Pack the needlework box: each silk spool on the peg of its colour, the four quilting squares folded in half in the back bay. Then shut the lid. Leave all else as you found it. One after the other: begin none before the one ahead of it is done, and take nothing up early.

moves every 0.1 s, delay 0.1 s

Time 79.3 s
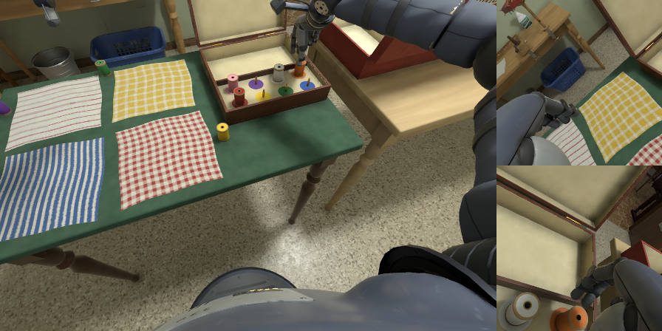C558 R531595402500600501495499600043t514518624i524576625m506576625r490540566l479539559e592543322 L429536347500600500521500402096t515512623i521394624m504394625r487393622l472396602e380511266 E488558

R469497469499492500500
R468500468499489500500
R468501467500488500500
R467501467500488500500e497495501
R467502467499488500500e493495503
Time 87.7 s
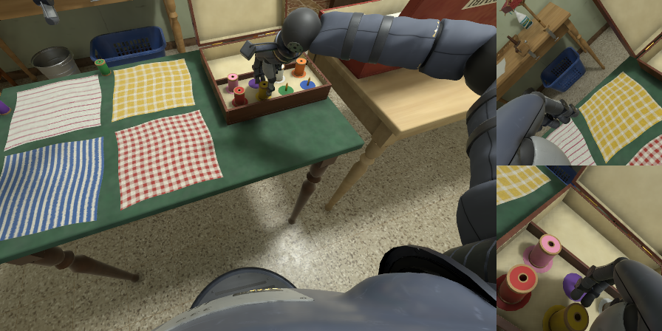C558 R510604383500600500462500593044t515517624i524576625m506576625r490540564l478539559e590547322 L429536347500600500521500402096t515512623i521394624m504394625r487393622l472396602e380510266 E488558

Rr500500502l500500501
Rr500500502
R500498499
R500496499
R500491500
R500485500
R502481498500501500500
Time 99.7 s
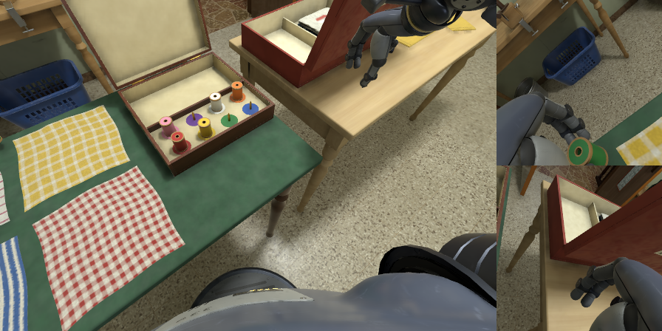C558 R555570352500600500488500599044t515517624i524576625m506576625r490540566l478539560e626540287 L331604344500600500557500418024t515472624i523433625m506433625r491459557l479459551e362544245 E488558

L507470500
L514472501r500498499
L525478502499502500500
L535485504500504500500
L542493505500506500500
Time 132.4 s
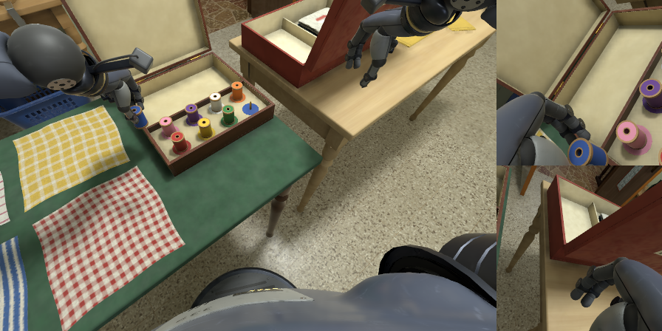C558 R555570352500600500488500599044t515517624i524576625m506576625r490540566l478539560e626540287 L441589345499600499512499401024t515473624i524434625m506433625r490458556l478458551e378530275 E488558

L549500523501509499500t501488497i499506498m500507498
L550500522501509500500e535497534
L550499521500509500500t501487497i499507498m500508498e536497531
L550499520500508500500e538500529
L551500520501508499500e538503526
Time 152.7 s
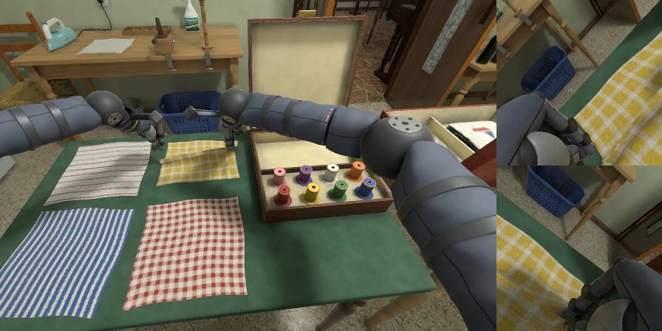C546 R485609385500600500490500600000t516538625i524549625m508548626r490543556l478542551e554552314 L430609382500600500485500401000t515447622i524452625m505461621r490457556l478458551e382547292 E502545

R500477500 L500477500r500502506l501502505e501489500
R500477500 L500477500t500504501i499502499m501492503r500502506l501502505
R500477500 L500477500t501497499i498507498m501495503r500499499l500500499
R500477500 L500477500t499505502i499503500m500492505r500500497
R500478500 L500478499t498507501i500501500m500492505r500500497
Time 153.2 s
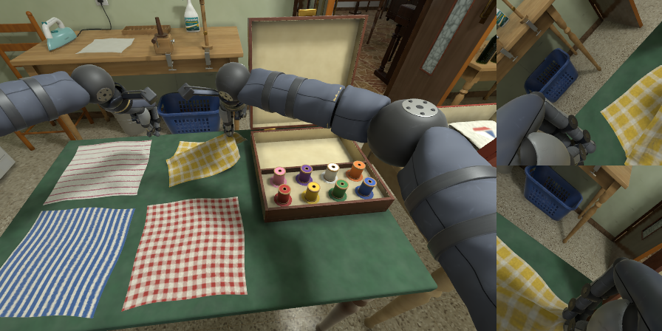C546 R485596385500600500490500600000t516538625i524549625m508548626r490543556l478542551e554545314 L430595383500600500485500401000t516447621i525449626m505459620r490458560l479460554e381541291 E502545

R500478500 L500478500t498508502i500501500r500500501l500500501
R501482500 L501482500t498508501m499491506r500500503l501501503
R501488500 L501488500t498507501r500501504
R500493500 L500493500t498505501m499491506r500501502
Lt497505501i501500500
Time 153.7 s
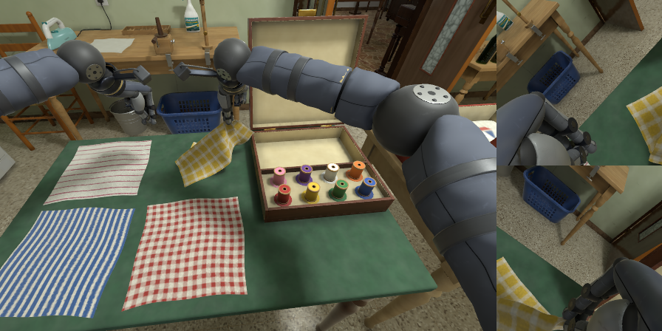C546 R485586386500600500490500600000t516538625i524549625m508548626r490543556l478542551e554541314 L430586382500600500485500401000t515449620i525450626m505461620r490459562l479461556e382539291 E502545

Li501499500r500500499l500499499
Lm498490506
Lt496506501
hold
Li501498501
Lr500499499
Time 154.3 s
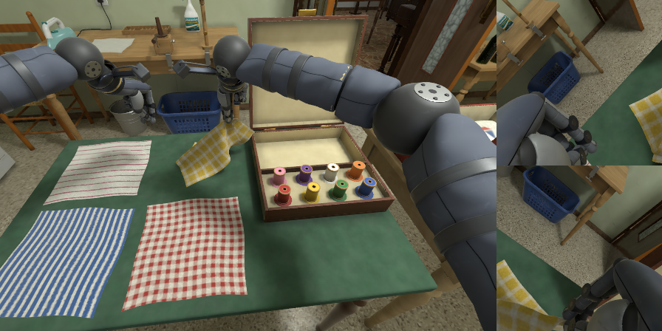C546 R485586386500600500490500600000t516538625i524549625m508548626r490543556l478542551e554541314 L430586382500600500485500401000t516449619i526449626m505461620r490459561l479460555e382539291 E502545

Li502499500m497492506
Lt496508502i501496501m497494504
Lt495518504i501481503m498497497r499500500
Lt494540506i499462503m498505479r499500502l500501501
Lt494551504i496454498m498501464r500502503l500500502
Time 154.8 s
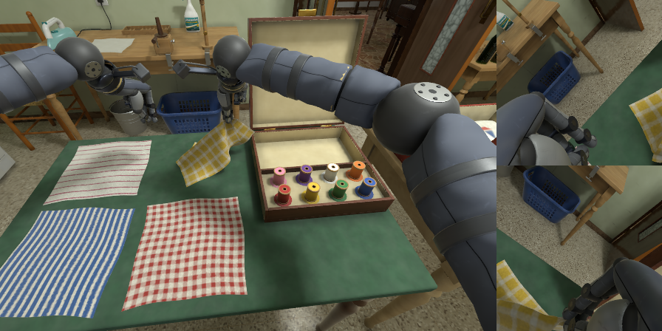C546 R485586386500600500490500600000t516538625i524549625m508548626r490543556l478542551e554541314 L430586382500600500485500401001t517462622i528431629m505460614r490459561l479460555e382539291 E502545

Lt493550499i493465496m498496463r500501505l500500502
Lt500530496i494479495m499494481r500501503l500500502
Lt503513497i496489496r500500502
Lt502504499i495495498m501499497l500500501
Lt502500500l500500501
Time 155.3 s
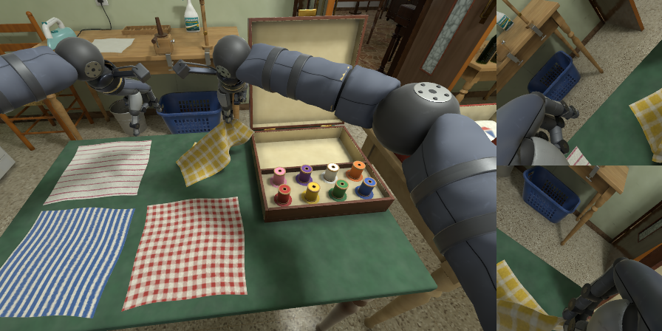C546 R485586386500600500490500600000t516538625i524549625m508548626r490543556l478542551e554541314 L430586382500600500485500401070t512512622i519396625m503458578r490460566l478460558e382539291 E502545

Lm501499497
Lt502500501m501499499
Lt501500501i499500500
Ll501501501
Lt500491502i499503501m501500499
L501501500t501482502i499512502
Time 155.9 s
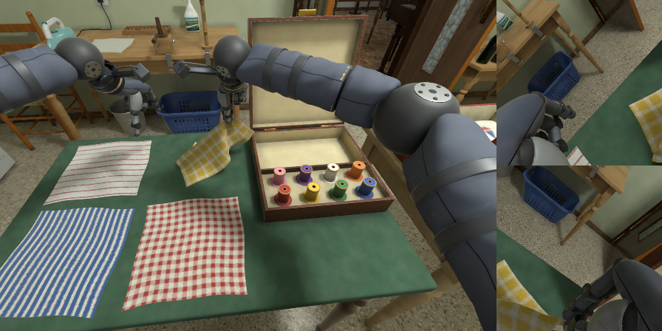C546 R485586386500600500490500600000t516538625i524549625m508548626r490543556l478542551e554541314 L430586382500600500485500401072t514512623i516394624m505456575r490460566l479461559e382539291 E502545

L502503500
L503507500t501489500i500512500
L504509499t500489500i500510500
L504511499500501500500t500487500i500511500e501500501
L505512499t500488500i500511500
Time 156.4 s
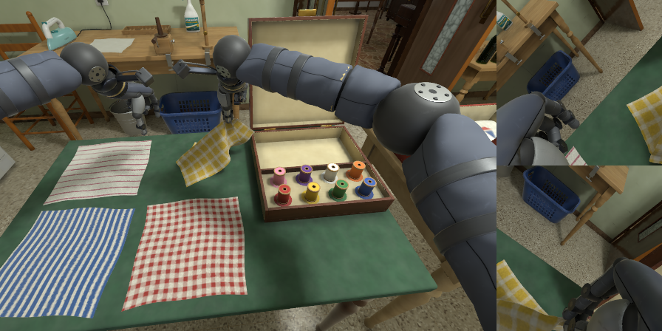C546 R485586386500600500490500600000t516538625i524549625m508548626r490543556l478542551e554541314 L431589382500600500484500401039t515489625i515413626m506456574r490460566l479461560e382539291 E502545

L505512500t500497500i500511500
L505512500t500498500i500505500
L505512500t500498500i500505500
L505512499t500500499i500503500
L505512499t501493499i501510499m500500499r500500499l500500499
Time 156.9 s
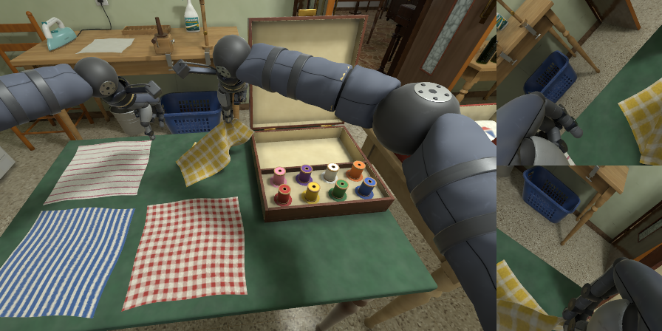C546 R485586386500600500490500600000t516538625i524549625m508548626r490543556l478542551e554541314 L434596382500600500484500401025t515481625i515425626m506456574r490460566l479461560e383541293 E502545

L504512499500501500500t500499500i500501500m501500500r500499500l501500500
L505513499m500500501l500500501
L505512500m500500501r500500501l500500501
L505512500
L505511500
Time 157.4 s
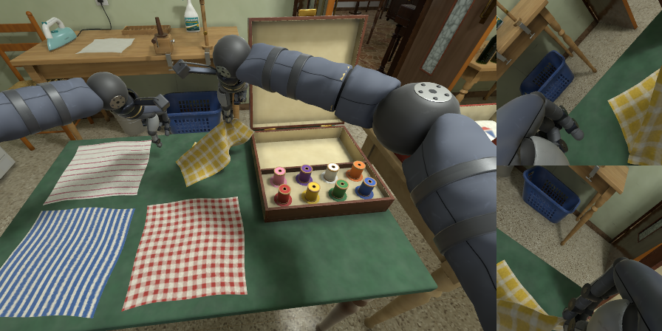C546 R485586386500600500490500600000t516538625i524549625m508548626r490543556l478542551e554541314 L436603382500600500483500402023t515479625i515427626m506457574r490460566l479461560e384544294 E502545

L506510500
L507509500
L507509500
L507509500
L508508501e505498504
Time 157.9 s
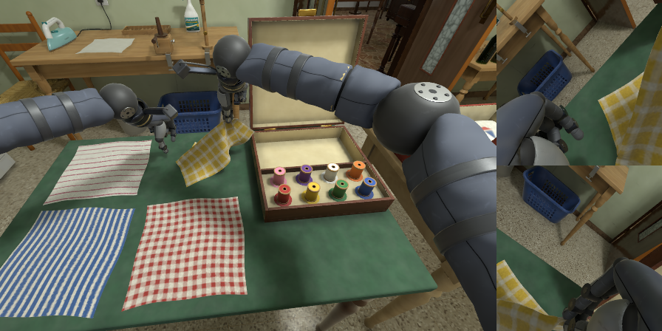C546 R485586386500600500490500600000t516538625i524549625m508548626r490543556l478542551e554541314 L440608382500600500483500402023t515480625i515427626m506457574r490460566l479461560e386546296 E502545

L508507500e506499506
L508507500
L507508500
L507508501
L506507501
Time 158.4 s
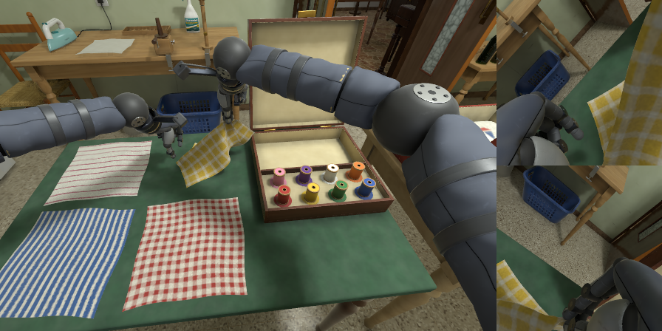C546 R485587386500600500490500600000t516538625i524549625m508548626r490543556l478542551e554542314 L444613382500600500483500402023t515480625i515427626m506457574r490460566l479461560e389548299 E502545

L505505500
L503503500
L502501500
hold
hold
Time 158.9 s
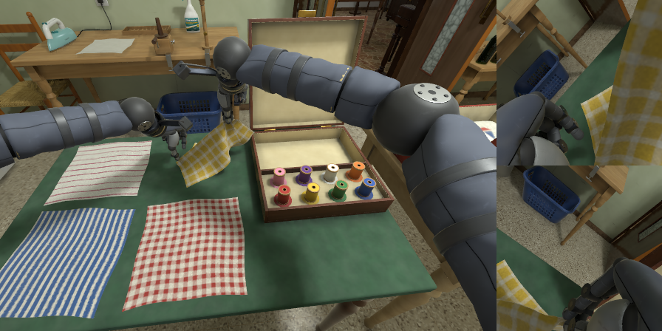C546 R485587386500600500490500600000t516538625i524549625m508548626r490543556l478542551e554541314 L446615383500600500483500402023t515480625i515427626m506457574r490460566l479461560e389548299 E502545

hold
R500501499 L502501499
R500502499 L504503499
R500503500 L506506499
R501504501 L507508500
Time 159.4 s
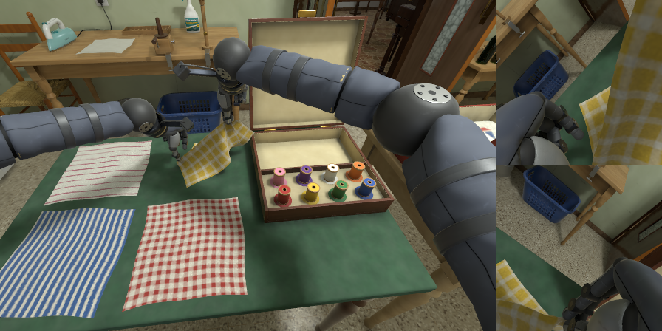C546 R485587385500600500490500600000t516538625i524549625m508548626r490543556l478542551e554542314 L447616382500600500483500402023t515480625i515427626m506457574r490460566l479461560e390549300 E502545

R500505500 L505509500
R500505500 L503509500
R500504500 L502509500
R500504500 L501508500
R500504500 L500508500
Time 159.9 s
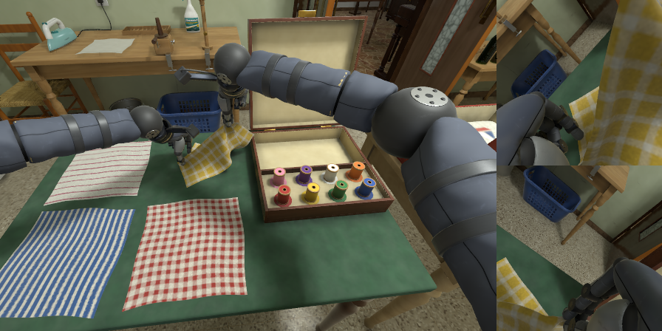C546 R485590386500600500490500600000t516538625i524549625m508548626r490543556l478542551e554543314 L449621383500600500483500402023t515480625i515427626m506457574r490460566l479461560e392552301 E502545

R500504499 L500508499
R500503499 L500506499
R501502500 L500505500
R501501500 L500504500
hold
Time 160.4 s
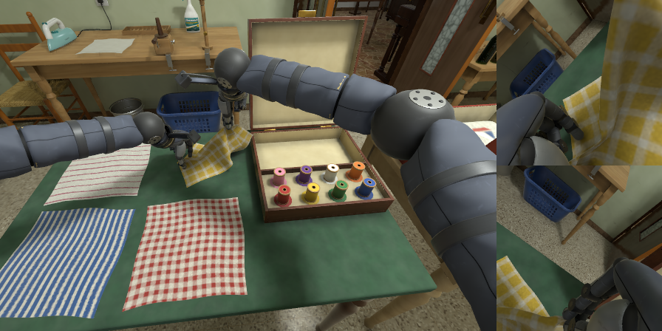C546 R485592386500600500490500600000t516538625i524549625m508548626r490543556l478542551e554544314 L449625383500600500483500402023t515480625i515427626m506457574r490460566l479461560e392553301 E502545

L500502500
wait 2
Lt500495500i500505500
Lt500494500
Lt500494500i500506500
Lt500495500i500507500
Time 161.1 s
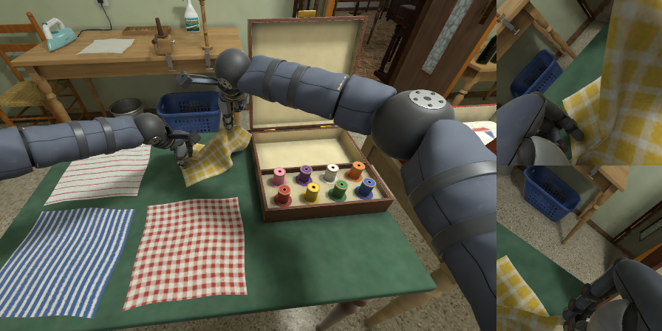C546 R485592385500600500490500600000t516538625i524549625m508548626r490543556l478542551e554544314 L449625383500600500483500402018t515476625i515429626m506457574r490460566l479461560e392553302 E502545

Lt500495500i500507500
Lt500495500i501508499
Lt500495500i501509499
Lt500496500i501508499
Lt500495500i500506500
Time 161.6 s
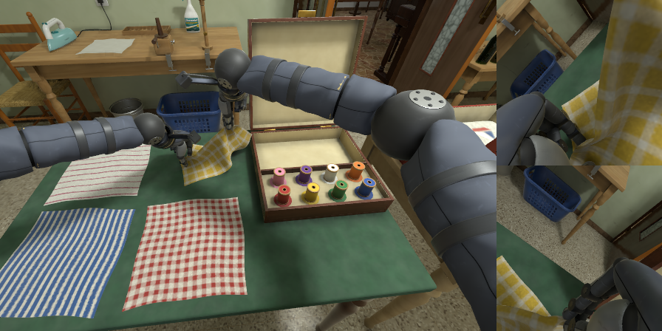C546 R485592386500600500490500600000t516538625i524549625m508548626r490543556l478542551e554544314 L449625383500600500483500402006t515469625i516439626m506457574r490460566l479461560e392553302 E502545

Lt500494500i500505500
R500501501 Lt500494499i501505500
Lt500492499i501506500
Lt500493499i501506499
Lt500494500i501506499
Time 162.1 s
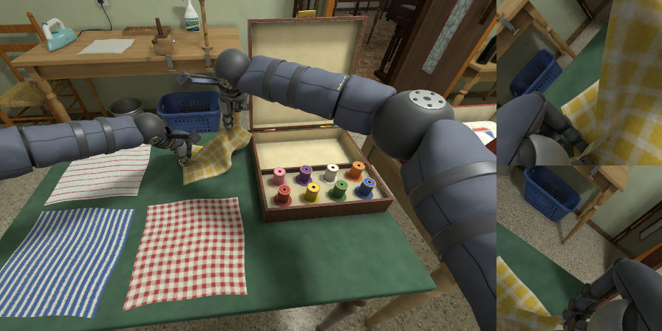C546 R485592386500600500490500600000t516538625i524549625m508548626r490543556l478542551e554544314 L449625383500600500483500402000t515462625i517446626m506457574r490460566l479461560e392553302 E502545

Lt500497500
Lt501492497i501509497m500500499r500500499l500500499
Lt501485494i502516494m500500497r500500497l500500497
Lt502480492i503521491l501500497
Lm500500497r500500497l501499497
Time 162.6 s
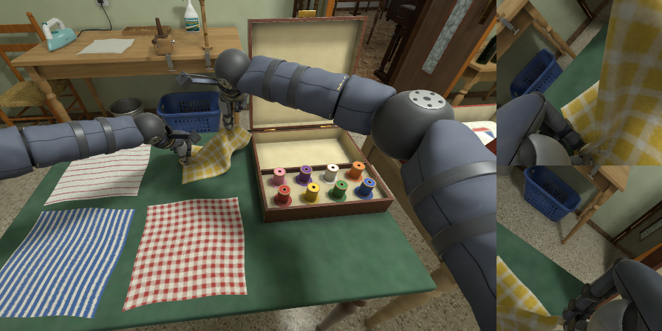C546 R485592386500600500490500600000t516538625i524549625m508548626r490543556l478542551e554544314 L449625383500600500483500402000t515461625i517448626m506457572r490460564l479461558e392553302 E502545

Lm500500497r500500497l501499497
Lt502481493m500500497r500500497
Lm500500497r500500497l500500498
R500500500 Lm500500497r500500497l500500498
Lm500500497l500500498
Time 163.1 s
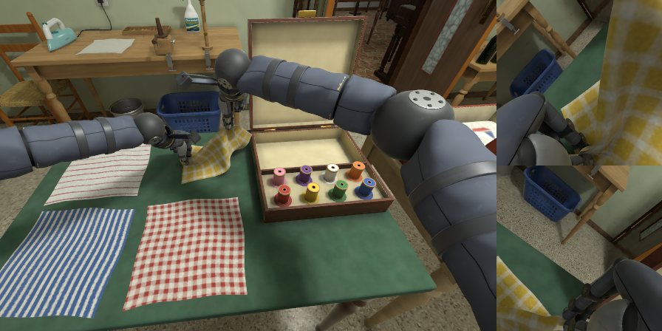C546 R485592386500600500490500600000t516538625i524549625m508548626r490543556l478542551e554544314 L449625383500600500483500402000t516461625i519448626m506456567r490460559l479460554e392553302 E502545

L500501499m500500497r500499498l500499498
L499499499m500500497
L497496500m500499498r500499498l500499499
L496494500r499499499l500499499
R500499500 L496492500m500499499r499499499
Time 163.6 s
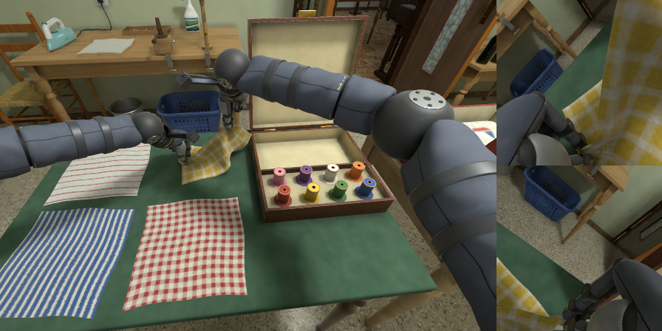C546 R485592385500600500490500600000t516538625i524549625m508548626r490543556l478542551e554544314 L448624382500600500483500402000t516461625i519449626m506456563r490459557l478459551e391553301 E502545

Re499500500 L496491499r499498499e498492498
R500499500 L495489499500501500500
L494487499500502500500
R500498499 L492485499500503500500
R500498499 L491484499500503500500
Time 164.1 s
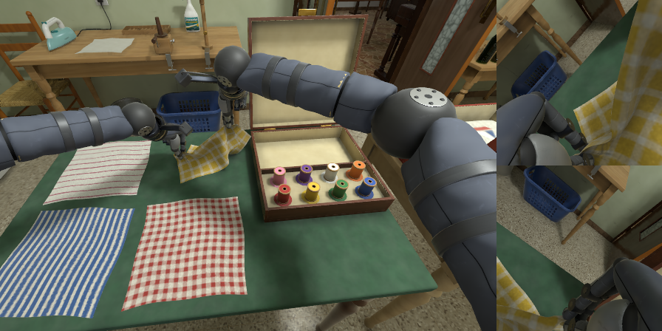C546 R485590385500600500490500600000t516538625i524549625m508548626r490543556l478542551e554543314 L445617382500600500480500402000t516461625i519449626m506455563r490457556l478458551e389548299 E502545

R500498500 L491484499500503500500
R500498500 L491483499500503500500
R500498500 L491482499
R500498500 L491482499500501500500
R500498500 L493481499
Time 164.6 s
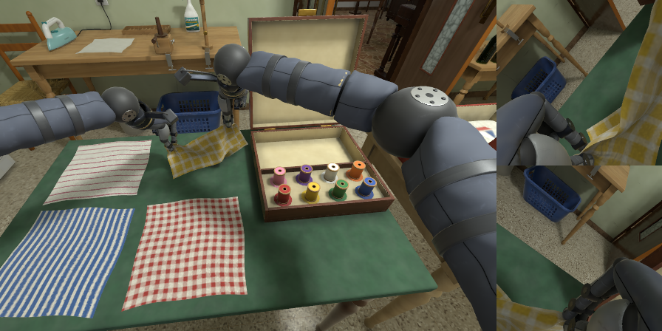C546 R485590386500600500490500600000t516538625i524549625m508548626r490543556l478542551e554543314 L440607382500600500476500403000t516461625i519449626m506455563r490457556l478458551e385545295 E502545

R500498500 L493480499
R500498500 L493480499
R500497499 L494480499e498490497
R500497499 L494480499
R501497500 L495479499
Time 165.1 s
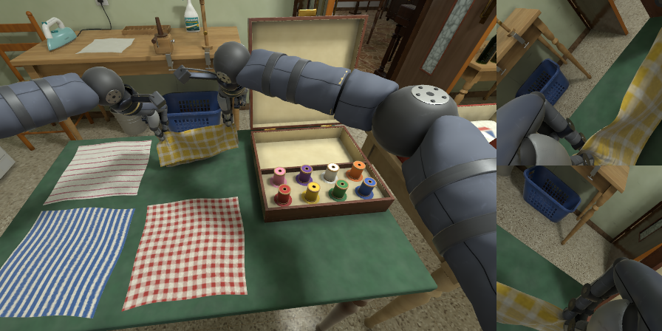C546 R485589385500600500490500600000t516538625i524549625m508548626r490543556l478542551e554542314 L436597381500600500476500403000t516461625i519449626m506455563r490457556l478458551e383541292 E502545

R501498500 L496480499
R500498500 L496481500
R500498500 L497485500
L499490500
L500495500
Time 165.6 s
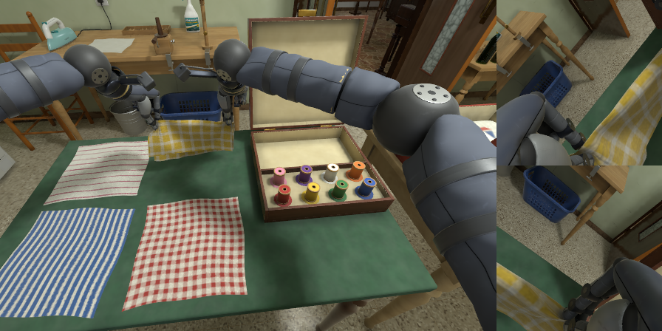C546 R485588386500600500490500600000t516538625i524549625m508548626r490543556l478542551e554542314 L434588381500600500476500403000t516461625i519449626m506455563r490457556l478458551e382539291 E502545

L500498500
hold
hold
hold
hold
hold
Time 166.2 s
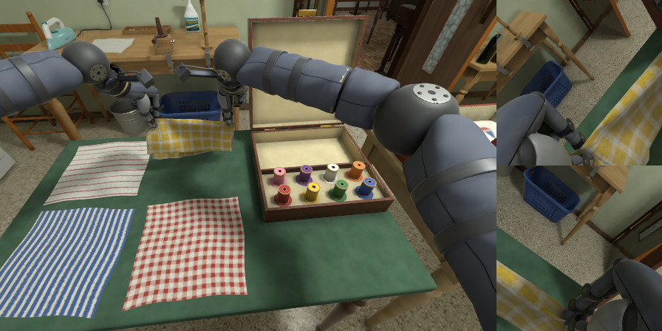C546 R485588386500600500490500600000t516538625i524549625m508548626r490543556l478542551e554542314 L434587381500600500476500403000t516461625i519449626m506455563r490457556l478458551e382539291 E502545

hold
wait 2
R502496500 L502497500
R505492500501500500500 L505494500501500500500
R510487501502500500500 L510489501503500500500
R514482502502500500500 L514484502504500499500
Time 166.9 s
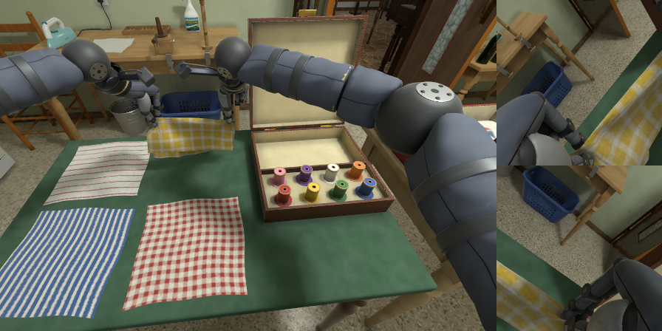C546 R486585386500600501490499600000t516538625i524549625m508548626r490543556l478542551e556540314 L436586381500600501476501403000t516461625i519449626m506455563r490457556l478458551e383538292 E502545

R519479502502500500500 L519481502504500499500e506489503
R523478502503500500500 L523482502504500499500
R527483503 L528485503504500499500
R531488504502500500500 L530490504504500499500
R534495504 L534496504503499499500
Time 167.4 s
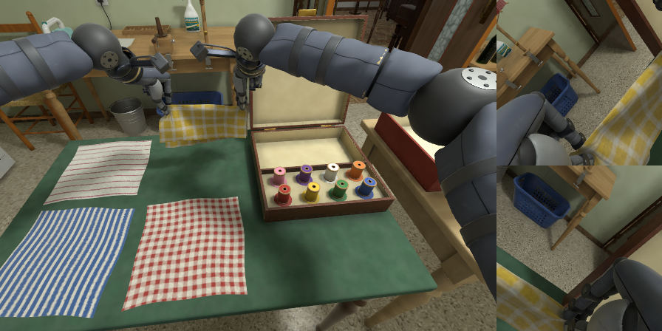C546 R498575388500600505490495599000t516538625i524549625m508548626r490543556l478542551e568535312 L448577383502600509476509403000t516461625i519449626m506455563r490457556l478458551e388533296 E502545

R536498504501500500500 L536499504503499499500
R537500504501500500500 L537500504503500499500
R538500504501500500500 L537500504503500499500e522495515
R537500504501500500500e528507492 L537500504503499499500e524494514
R537500504501500500500 L537500504503499499500e525497515
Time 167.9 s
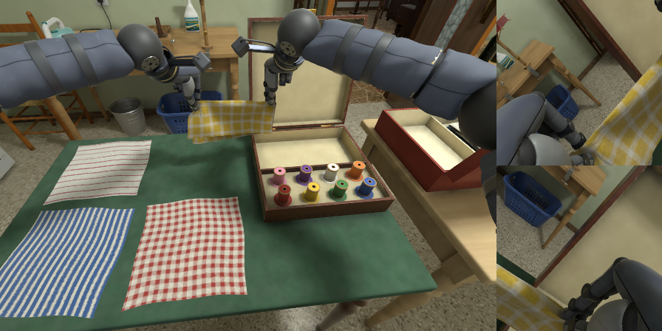C546 R518574390499600508490492599000t516538625i524549625m508548626r490543556l478542551e583537308 L468576385504599514477515404000t516461625i519449626m506455563r490457556l478458551e399531304 E502545

R537501504501500500500 L536500504503499500500e525498514
R537499504502500500500 L536500504503500500500e526498513
R537500503 L537500504503500499500e527499512
R537500504501500500500 L537500504503499499500e527500511
R537500504501500501500 L537500504503499499500e529500511
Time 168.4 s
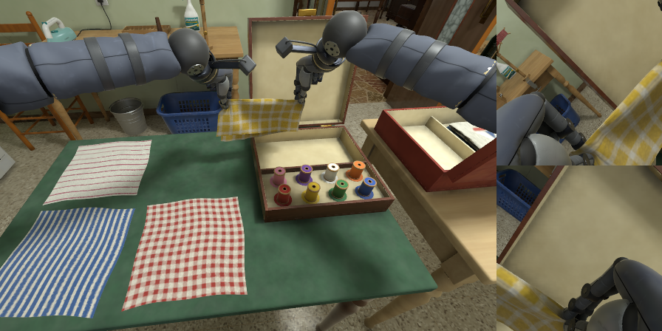C546 R538574392499599510490490599000t516538625i524549625m508548626r490543556l478542551e596539302 L488576388504598520478520405000t516461625i519449626m506455563r490457556l478458551e414531311 E502545

R537500504501500501500 L537501504503500499500e530500510
R536500504502500500500 L536501504504500499500
R536500504 L535500504504499500500
R533501504501500500500 L533502504503499499500
R531503504502500500500 L531504504503500499500
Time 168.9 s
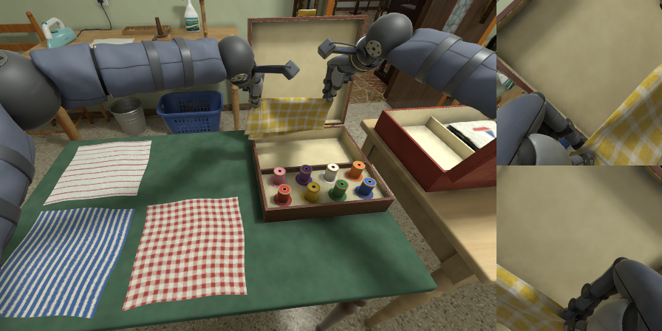C546 R558575394499599513490487599000t516538625i524549625m508548626r490543556l478542551e605542296 L508577391505597525480526406000t516461625i519449626m506455563r490457556l478458551e431532316 E502545

R526507505502500500500 L525508505504500499500
R520510505502500500500 L520511506504500499500e520506503
R514512506502500500500 L514514506504500499500
R510513507502500500500 L510514507504500499500
R507515507 L506515508504500499500
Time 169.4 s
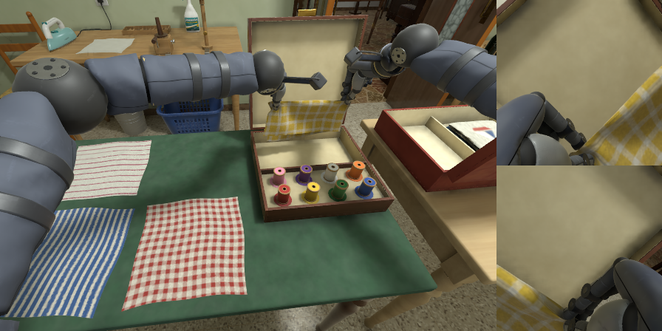C546 R570579397498599516490484598000t516538625i524549625m508548626r490543556l478542551e609546294 L519582394507595532480532407000t516461625i519449626m506455563r490457556l478458551e440536317 E502545

R504514507 L503515508503500499500
R501514508 L501515508
R499513509 L499515508502500500500
R498511508 L499513507
R498510506 L499511506
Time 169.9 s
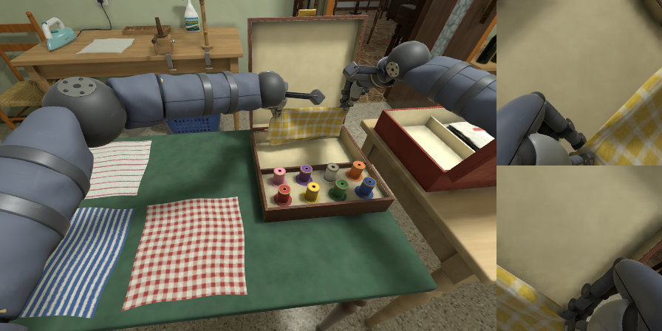C546 R571587402498599517490483598000t516538625i524549625m508548626r490543556l478542551e606549296 L521590399507593536480537409000t516461625i519449626m506455563r490457556l478458551e443543318 E502545

R499507504 L499507505501500499500
R500504503 L499504503
L499502501
hold
hold
